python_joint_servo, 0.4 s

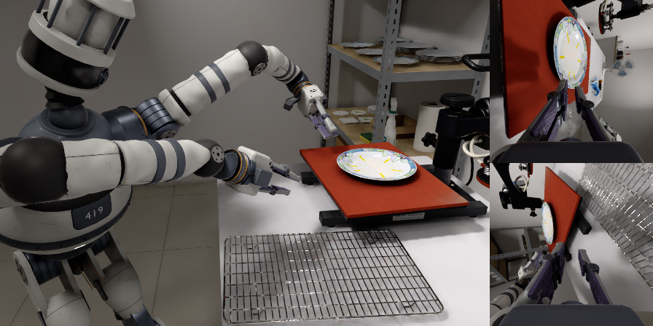R joints 134 -6 74 88 -94 -17 119, 390 291 908, 16 84 -51, -8 -51 -86, 24. L joints 164 47 -81 70 84 -103 -47, 314 623 918, 79 -35 -50, 40 -30 86, 13. Torso joints 371. Camera 818 -330 1304, -60 68 -42, 76 65 -3
right.servo_j([2.342, -0.105, 1.293, 1.533, -1.639, -0.291, 2.070])
right.gripper.move(0.024)
left.servo_j([2.854, 0.828, -1.409, 1.214, 1.470, -1.804, -0.823])
left.gripper.move(0.013)
torso.move(0.371)

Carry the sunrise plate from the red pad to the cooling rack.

right.servo_j([2.053, -0.255, 1.334, 1.271, -2.134, -0.193, 2.314])
left.servo_j([2.784, 0.953, -1.299, 1.190, 1.630, -1.769, -0.733])
